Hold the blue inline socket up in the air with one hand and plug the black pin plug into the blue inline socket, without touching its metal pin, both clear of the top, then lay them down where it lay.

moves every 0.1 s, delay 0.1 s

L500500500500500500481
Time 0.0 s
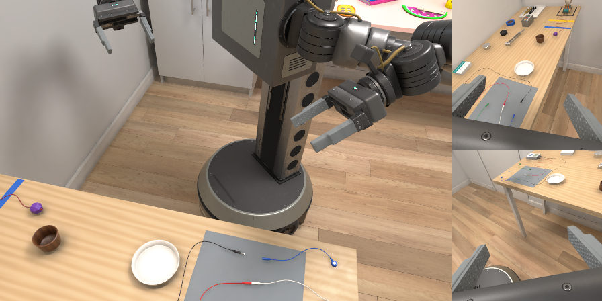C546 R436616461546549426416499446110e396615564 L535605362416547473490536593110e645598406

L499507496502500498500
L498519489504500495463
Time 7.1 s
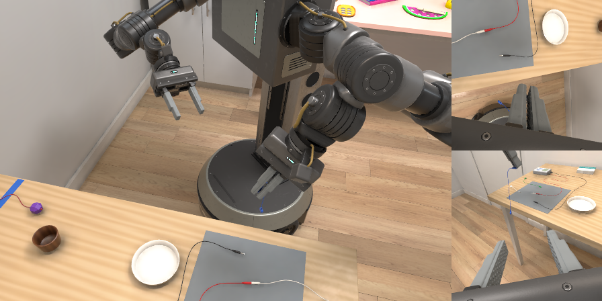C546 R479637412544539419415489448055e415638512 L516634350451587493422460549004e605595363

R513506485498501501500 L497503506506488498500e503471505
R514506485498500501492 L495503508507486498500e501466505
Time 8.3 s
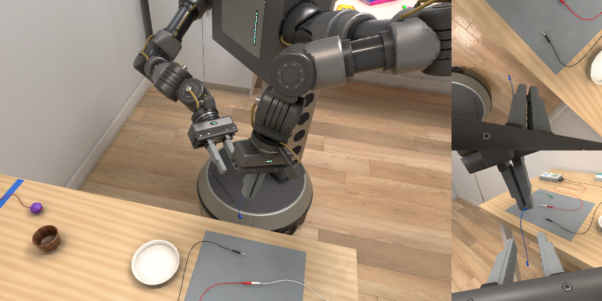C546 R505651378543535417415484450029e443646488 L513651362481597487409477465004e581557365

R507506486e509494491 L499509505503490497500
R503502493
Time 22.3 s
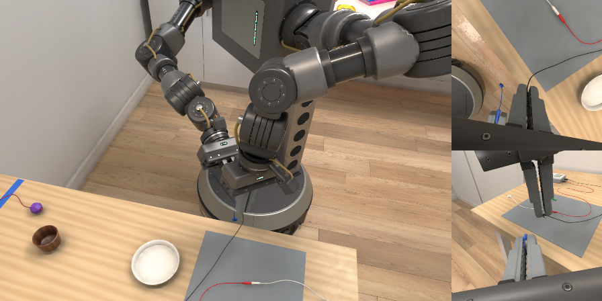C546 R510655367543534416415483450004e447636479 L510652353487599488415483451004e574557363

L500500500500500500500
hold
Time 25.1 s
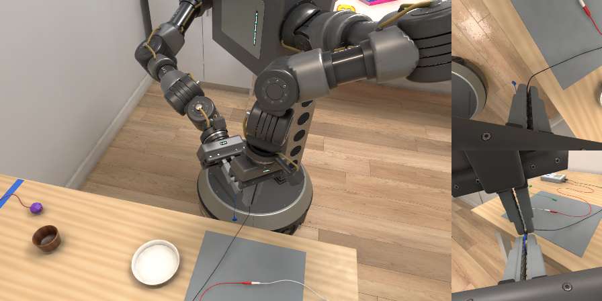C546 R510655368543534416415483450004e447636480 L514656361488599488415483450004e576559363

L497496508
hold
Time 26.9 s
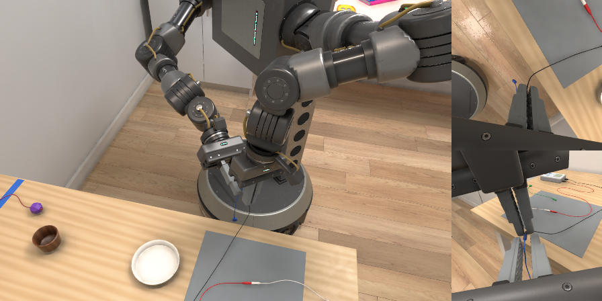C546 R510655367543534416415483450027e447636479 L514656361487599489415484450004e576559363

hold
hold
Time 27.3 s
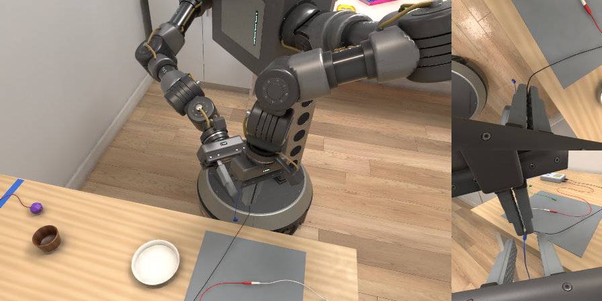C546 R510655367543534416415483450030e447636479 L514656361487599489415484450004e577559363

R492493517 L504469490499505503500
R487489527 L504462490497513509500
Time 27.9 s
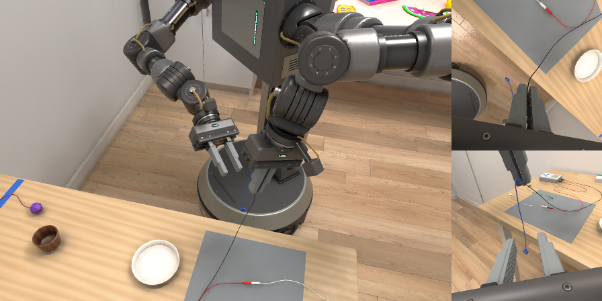C546 R504650380543534416415483450030e436636487 L516638357469595489410468471004e598566367

R493495514 L504474487492525510500e527516510
R496497509 L506482485488526505500e517504509
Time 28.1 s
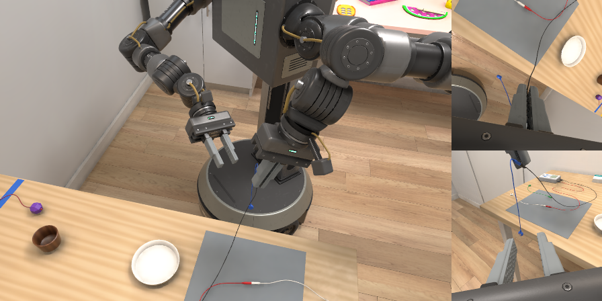C546 R502648384543534416415483450030e432636490 L517631354458590492410457488004e606574368

R497498505 L508489481485526502500e511499508
L508495479484526501500
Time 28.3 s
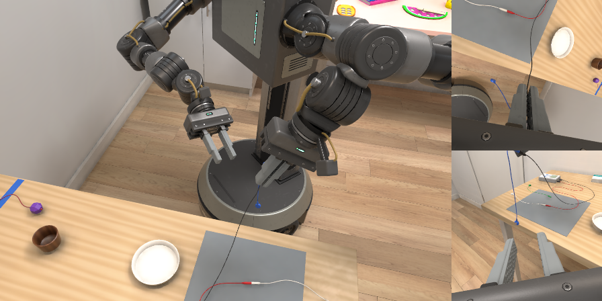C546 R501648386543534416415483450030e430636491 L518627351453588493412453507004e609575370

L509499478484526501500
L509500478484526500500
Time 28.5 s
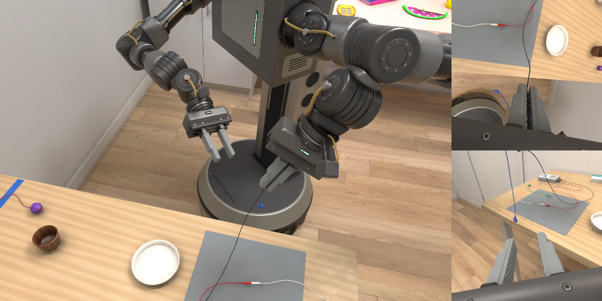C546 R500648386543534416415483450030e430636492 L519626347451587493415455528004e611576371

L509500478483526500500
L508499479483525500500
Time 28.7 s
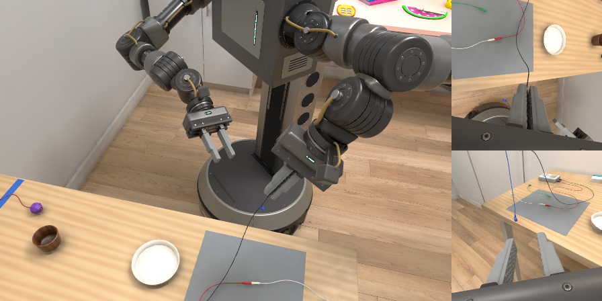C546 R500648386543534416415483450030e430636492 L521626343449586492422459548004e613576372

L509499479484525501500
L509500479484525501500
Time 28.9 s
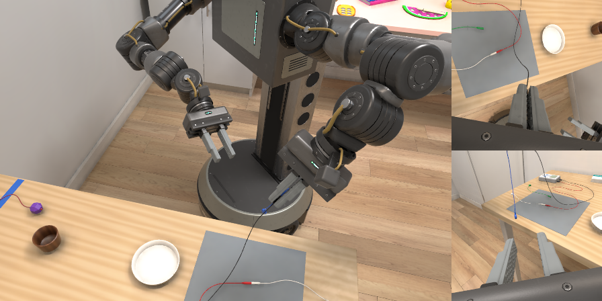C546 R500648386543534416415483450030e430636492 L523626338448585491432465565004e614576373

L508502480484526501500
L506505482484526500500
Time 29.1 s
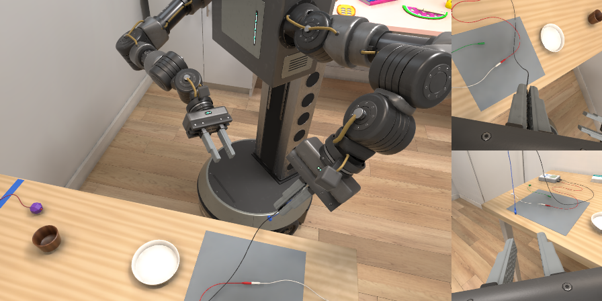C546 R500648386543534416415483450030e430636492 L525626334446584492445472579004e614575374

L502514487485525500500
L497529494487524499500
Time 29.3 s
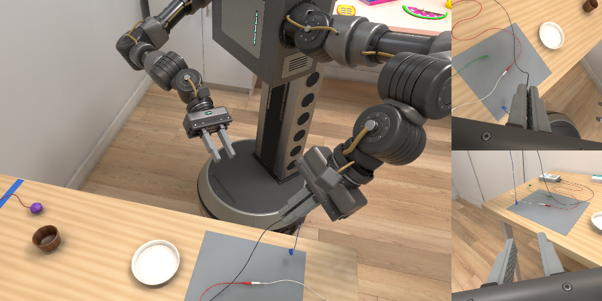C546 R501648386543534416415483450030e430636492 L526627330444583493461482590004e614575374

L491543502491521498500
L487552509494518497500
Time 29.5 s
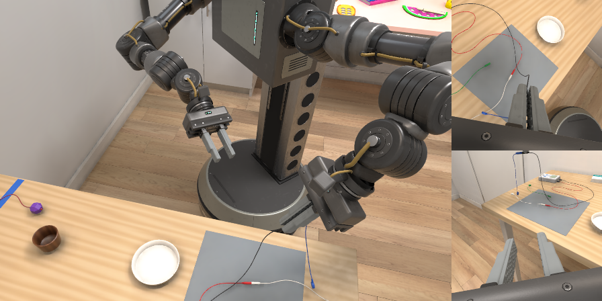C546 R500648386543534416415483450030e430636492 L526634329444583495480492598004e613578372

L485554513496515497500
L485551514496513498500
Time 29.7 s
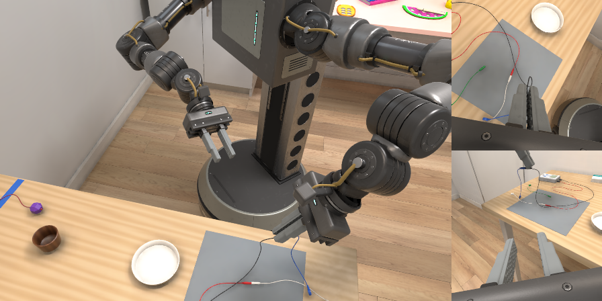C546 R500648386543534416415483450030e430636492 L524642330445583498489495599004e612580370

L487545512497510498500
L490540509498508499500
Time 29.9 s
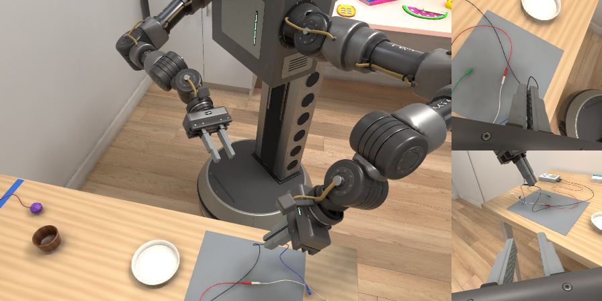C546 R500648386543534416415484450030e430636492 L520652333446584501499498600004e609585367

L493534506499505499500
L496528503
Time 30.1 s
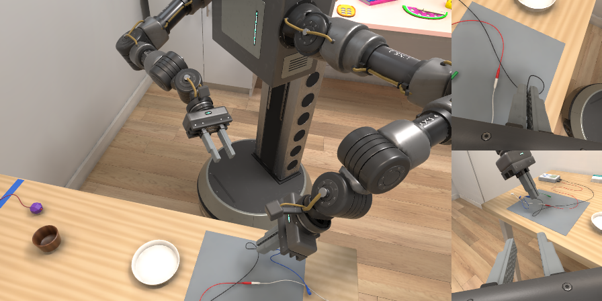C546 R500648386543534416415483450030e430636492 L518661335447585503505499600004e607590365

L498520501
L498513501
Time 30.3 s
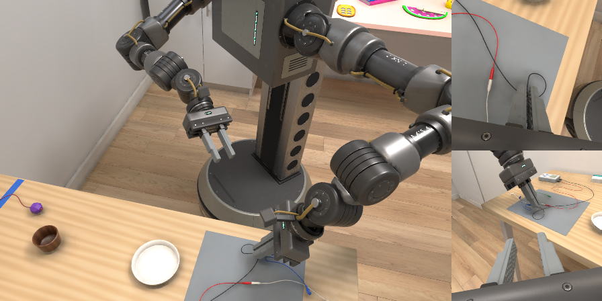C546 R500648386543534416415484450030e430636492 L517667335448585504507500600004e606593364

L499508501
L500504500
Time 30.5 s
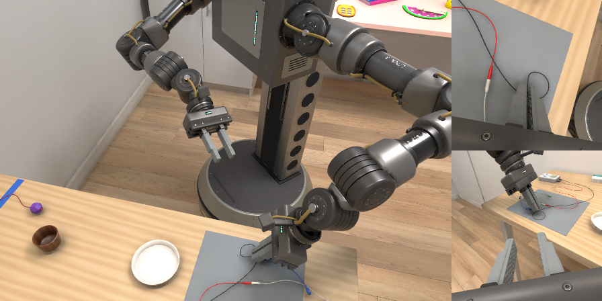C546 R500648386543534416415483450030e430636492 L517670335448585504506500600004e605595364

hold
hold
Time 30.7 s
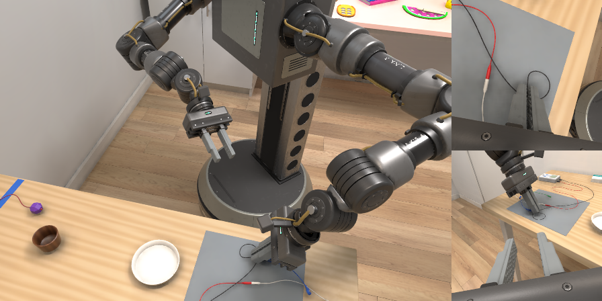C546 R500648386543534416415483450030e430636492 L517671336448585504506500600004e605595364

hold
hold
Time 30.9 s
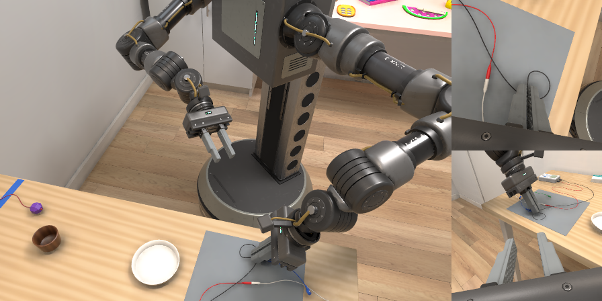C546 R500648386543534416415483450030e430636492 L517671336448585504506500600004e605595364

hold
hold
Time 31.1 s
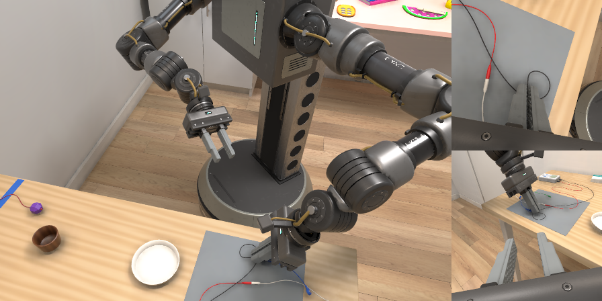C546 R500648386543534416415483450030e430636492 L517671336448585504506500600004e605595364

hold
hold
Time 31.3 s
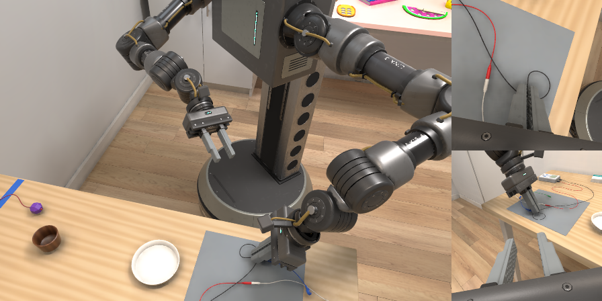C546 R500648386543534416415483450030e430636492 L517671336448585504506500600004e605595364

hold
hold
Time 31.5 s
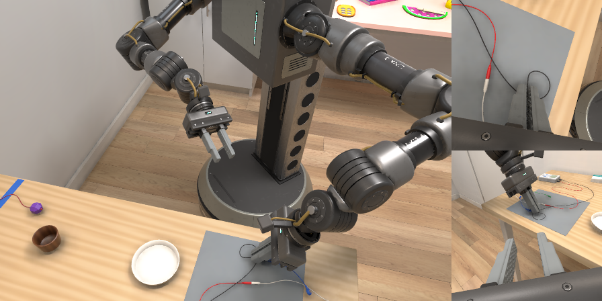C546 R500648386543534416415483450030e430636492 L517671336448585504506500600004e605595364

hold
L500500500499501500516
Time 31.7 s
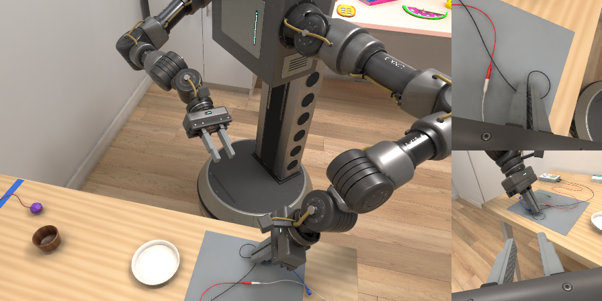C546 R500648386543534416415483450030e430636492 L517671335448585504506500600004e605595364

hold
L500500501500500500500
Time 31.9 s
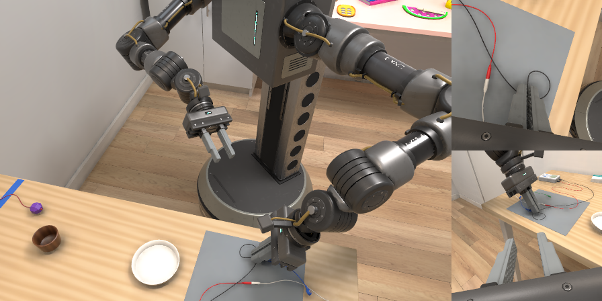C546 R500648386543534416415483450030e430636492 L517671335448585504507500600006e605595364

L500500501
L500497501
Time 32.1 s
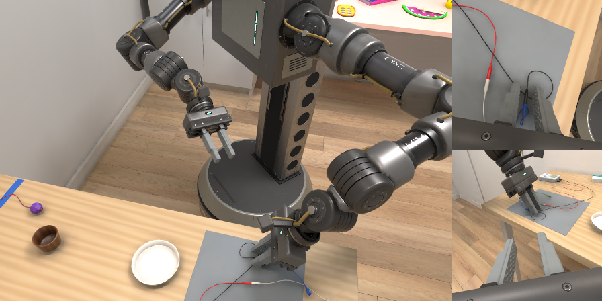C546 R500648386543534416415483450030e430636492 L517671335448585503507500600020e605595364

L502484500
L504468500
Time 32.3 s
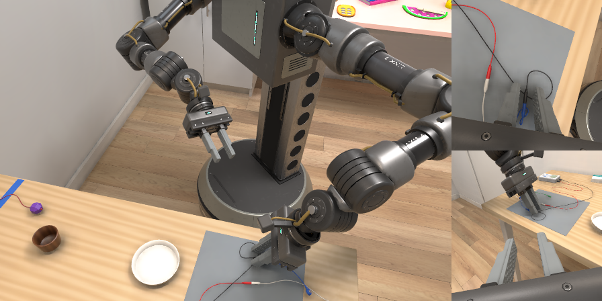C546 R500648386543534416415483450030e430636492 L517671336448585504507500600020e605595364

L511457500
L517455500
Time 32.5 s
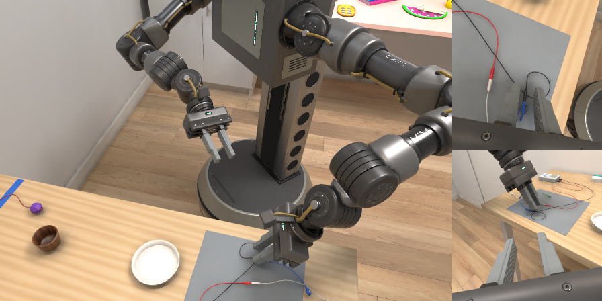C546 R500648386543534416415484450030e430636492 L518665335448585504507500600020e606592365

L518461499
L514471499
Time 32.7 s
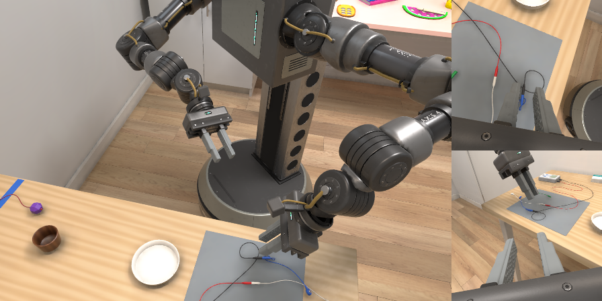C546 R500648386543534416415484450030e430636492 L521656335448585503507500600020e609585367

L508484499
hold
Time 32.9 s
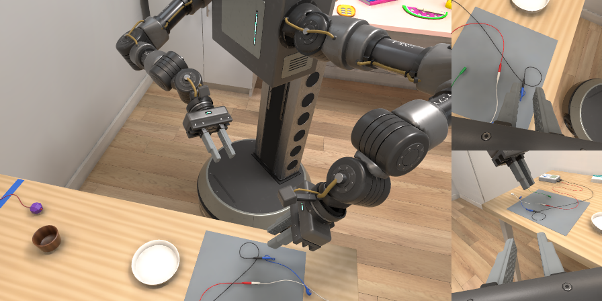C546 R501648386543534416415483450030e430636492 L525649335448585503507500600020e611580370

hold
hold
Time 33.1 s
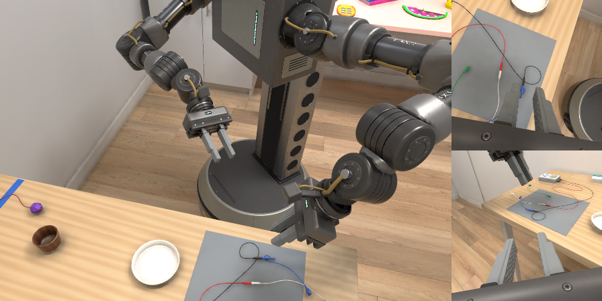C546 R500648386543534416415484450030e430636492 L525648335448585503507500600020e611579370

hold
hold
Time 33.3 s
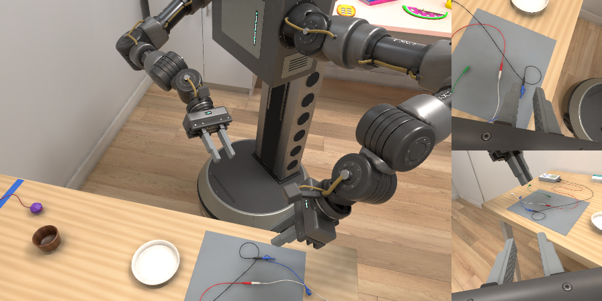C546 R500648386543534416415484450030e430636492 L525648335448585504507500600020e611580370

hold
hold
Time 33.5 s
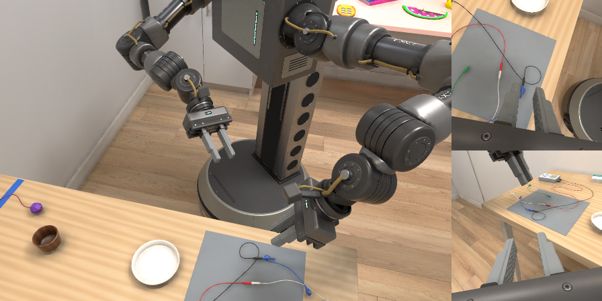C546 R500648386543534416415483450030e430636492 L525648335448585504507500600020e611580370

hold
hold
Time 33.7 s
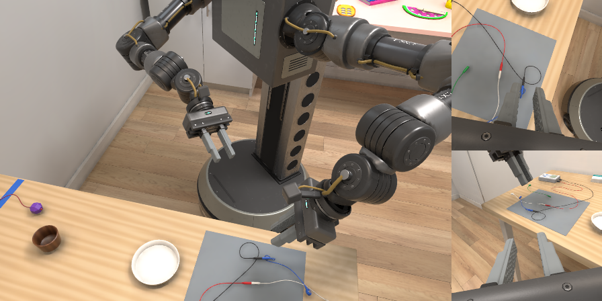C546 R500648386543534416415483450030e430636492 L525648335448585504507500600020e611580370

hold
hold
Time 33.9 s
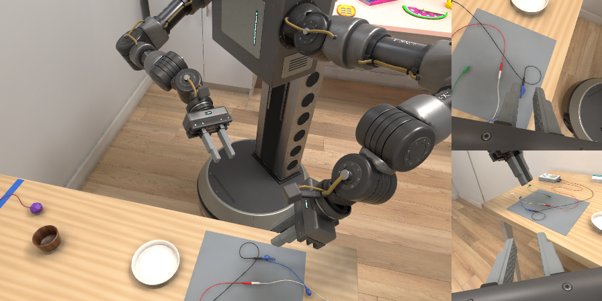C546 R500648386543534416415483450030e430636492 L525648335448585504507500600020e611580370

hold
hold
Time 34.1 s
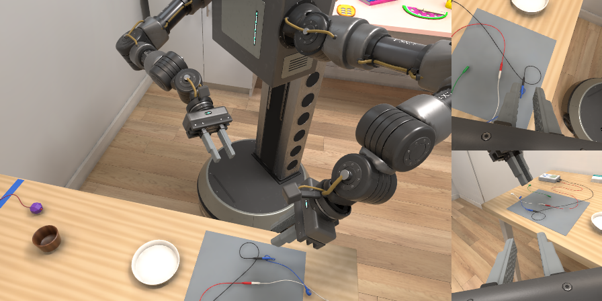C546 R500648386543534416415483450030e430636492 L525648335448585504507500600020e611580370

hold
hold
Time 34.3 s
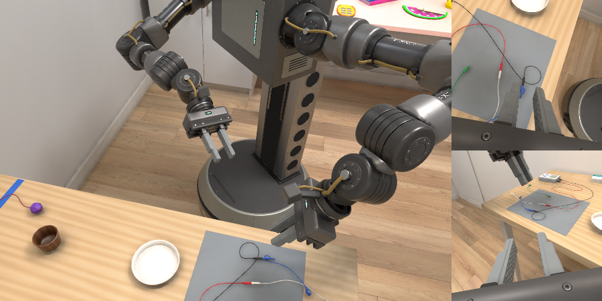C546 R500648386543534416415483450030e430636492 L525648335448585504507500600020e611580370

hold
hold
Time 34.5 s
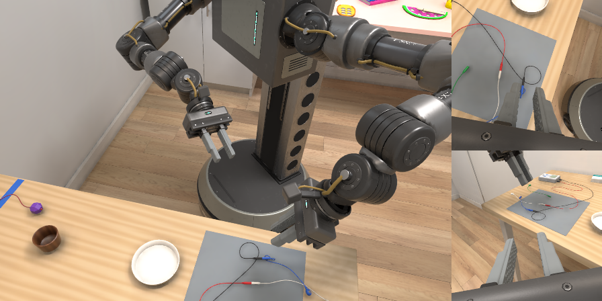C546 R500648386543534416415483450030e430636492 L525648335448585504507500600020e611580370

hold
hold
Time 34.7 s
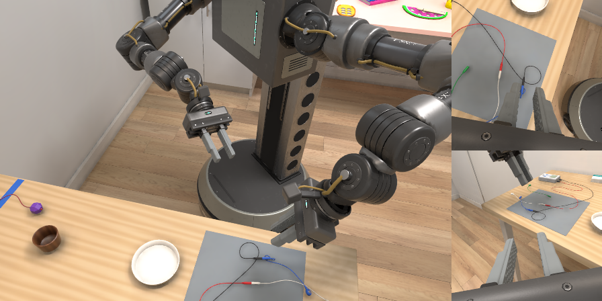C546 R500648386543534416415483450030e430636492 L525648335448585504507500600020e611580370

hold
hold
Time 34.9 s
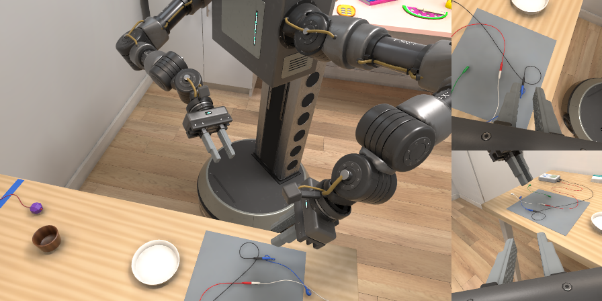C546 R500648386543534416415483450030e430636492 L525648335448585504507500600020e611580370

hold
hold
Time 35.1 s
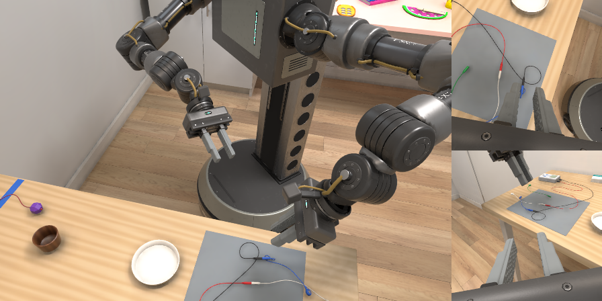C546 R500648386543534416415483450030e430636492 L525648335448585504507500600020e611580370

done
